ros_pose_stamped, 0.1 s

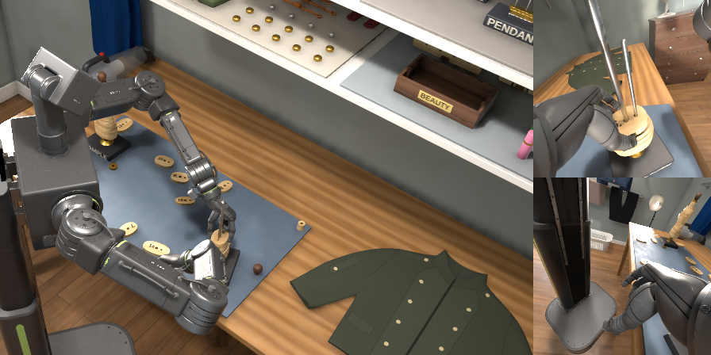R 273 -116 109, -41 -13 -90, -30 95 0, 43, tips 12 1 104, 13 77 105, 6 37 62, -8 34 55, -18 33 50. L 473 -33 143, -25 -40 -88, -83 56 -2, 29, tips 10 -11 104, 12 -67 105, 5 -38 53, -9 -36 47, -18 -35 42. Base. Camera 17 -1170 1596, 32 64 -70, 93 -35 11
right_pose: {position: {x: 0.2734, y: -0.1155, z: 0.1087}, orientation: {x: 0.147, y: -0.964, z: 0.033, w: 0.218}}
right_gripper: {position: 0.0432}
right_thumb: {thumb_x: 0.0123, thumb_y: 0.0011, thumb_z: 0.1043}
right_index: {index_x: 0.0128, index_y: 0.0769, index_z: 0.1053}
right_middle: {middle_x: 0.0055, middle_y: 0.0369, middle_z: 0.0618}
right_ring: {ring_x: -0.0080, ring_y: 0.0340, ring_z: 0.0553}
right_little: {little_x: -0.0180, little_y: 0.0331, little_z: 0.0502}
left_pose: {position: {x: 0.4735, y: -0.0327, z: 0.1430}, orientation: {x: 0.454, y: -0.857, z: 0.124, w: 0.210}}
left_gripper: {position: 0.0290}
left_thumb: {thumb_x: 0.0105, thumb_y: -0.0109, thumb_z: 0.1044}
left_index: {index_x: 0.0122, index_y: -0.0672, index_z: 0.1055}
left_middle: {middle_x: 0.0052, middle_y: -0.0379, middle_z: 0.0527}
left_ring: {ring_x: -0.0086, ring_y: -0.0364, ring_z: 0.0468}
left_little: {little_x: -0.0185, little_y: -0.0353, little_z: 0.0424}
base: {forward: 0.0000, left: 0.0000, turn_left: 0.000}

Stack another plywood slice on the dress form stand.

right_gripper: {position: 0.0430}
right_thumb: {thumb_x: 0.0121, thumb_y: 0.0011, thumb_z: 0.1043}
right_middle: {middle_x: 0.0055, middle_y: 0.0370, middle_z: 0.0616}
right_little: {little_x: -0.0179, little_y: 0.0332, little_z: 0.0495}
left_pose: {position: {x: 0.4734, y: -0.0329, z: 0.1417}, orientation: {x: 0.454, y: -0.857, z: 0.124, w: 0.210}}
left_gripper: {position: 0.0302}
left_thumb: {thumb_x: 0.0106, thumb_y: -0.0105, thumb_z: 0.1043}
left_index: {index_x: 0.0123, index_y: -0.0687, index_z: 0.1054}
left_ring: {ring_x: -0.0091, ring_y: -0.0359, ring_z: 0.0464}
left_little: {little_x: -0.0180, little_y: -0.0345, little_z: 0.0430}
base: {forward: 0.0000, left: 0.0003, turn_left: 0.000}
